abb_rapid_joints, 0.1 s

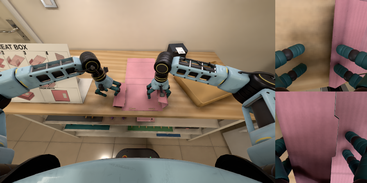R joints 79 37 -85 107 80 -94 -19, 435 -114 20, 0 -6 -100, 2 100 -6, 81, tips 19 -49 131, 19 48 131, -19 48 131, -19 -49 131. L joints 85 52 -92 111 -89 77 -33, 440 152 22, 0 -18 -98, -2 -98 18, 45, tips 19 30 114, 19 -32 116, -19 -32 115, -19 29 115. Torso joints 653. Base. Head 0 54. Camera 124 2 483, 58 0 -81, 0 -100 0
T_ROB_R: MoveAbsJ [79.4,36.9,-85.4,107.0,80.2,-93.8,-19.3], vmax, fine, tool0;
T_ROB_R: g_MoveTo 80.5;
T_ROB_R: Set_thumb [18.6,-48.9,131.2];
T_ROB_R: Set_index [18.6,47.9,131.3];
T_ROB_R: Set_middle [-18.6,47.8,131.3];
T_ROB_R: Set_ring [-18.6,-48.6,131.0];
T_ROB_L: MoveAbsJ [85.5,52.2,-92.3,111.1,-89.4,76.7,-32.6], vmax, fine, tool0;
T_ROB_L: g_MoveTo 45.2;
T_ROB_L: Set_thumb [18.6,29.5,114.5];
T_ROB_L: Set_index [18.6,-31.9,115.7];
T_ROB_L: Set_middle [-18.6,-31.8,115.4];
T_ROB_L: Set_ring [-18.6,29.1,114.5];
Set_torso [653.1];
Set_base [0.0,0.0,0.0];
Set_head [0.1,54.4];

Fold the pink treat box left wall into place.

T_ROB_R: MoveAbsJ [79.4,36.2,-86.0,106.4,79.7,-94.0,-18.9], vmax, fine, tool0;
T_ROB_R: g_MoveTo 84.1;
T_ROB_R: Set_thumb [18.6,-48.8,131.2];
T_ROB_R: Set_index [18.6,51.8,131.3];
T_ROB_R: Set_middle [-18.6,49.0,131.1];
T_ROB_R: Set_ring [-18.6,-48.8,131.0];
T_ROB_L: MoveAbsJ [85.4,51.6,-92.5,110.8,-89.6,76.8,-32.3], vmax, fine, tool0;
T_ROB_L: g_MoveTo 51.1;
T_ROB_L: Set_thumb [18.6,37.5,117.5];
T_ROB_L: Set_index [18.6,-32.2,115.8];
T_ROB_L: Set_middle [-18.6,-32.1,115.4];
T_ROB_L: Set_ring [-18.6,36.4,117.2];
Set_base [-0.1,-0.2,0.0];
